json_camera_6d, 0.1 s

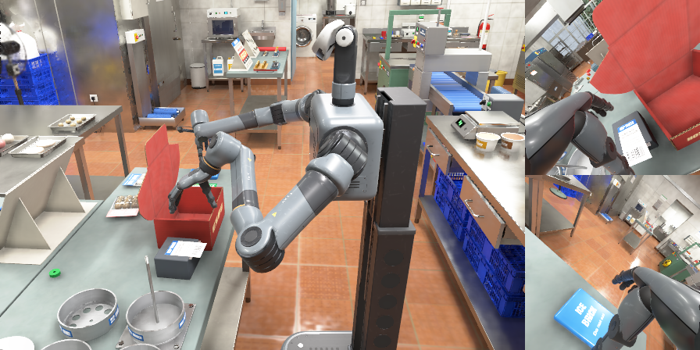R -276 -98 1928, 2 91 42, 0 -42 91, 96, tips 17 -16 120, 29 110 121, 6 111 123, -18 111 119. L -208 90 1278, 2 90 43, 100 -2 -2, 96, tips 17 13 122, 29 -106 123, 6 -107 125, -18 -107 121. Base. Camera 852, -2 -90 -43
{"right": {"position": [-0.276, -0.098, 1.928], "rotation": [-1.000, 0.017, 0.005, -0.003, -0.424, 0.906], "gripper": 0.096, "thumb": [0.017, -0.016, 0.120], "index": [0.029, 0.110, 0.121], "middle": [0.006, 0.111, 0.123], "ring": [-0.018, 0.111, 0.119]}, "left": {"position": [-0.208, 0.090, 1.278], "rotation": [0.015, -0.430, 0.903, 1.000, -0.015, -0.024], "gripper": 0.096, "thumb": [0.017, 0.013, 0.122], "index": [0.029, -0.106, 0.123], "middle": [0.006, -0.107, 0.125], "ring": [-0.018, -0.107, 0.121]}, "base": [0.000, 0.000, 0.000]}

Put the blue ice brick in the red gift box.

{"right": {"position": [-0.280, -0.103, 1.934], "rotation": [-0.999, 0.003, 0.045, 0.039, -0.432, 0.901], "gripper": 0.096, "thumb": [0.017, -0.017, 0.120], "index": [0.029, 0.110, 0.121], "middle": [0.006, 0.111, 0.123], "ring": [-0.019, 0.111, 0.119]}, "left": {"position": [-0.207, 0.090, 1.277], "rotation": [0.015, -0.430, 0.902, 1.000, -0.015, -0.024], "gripper": 0.096, "thumb": [0.017, 0.013, 0.122], "index": [0.029, -0.106, 0.123], "middle": [0.006, -0.107, 0.125], "ring": [-0.018, -0.107, 0.121]}, "base": [0.000, 0.000, 0.000]}
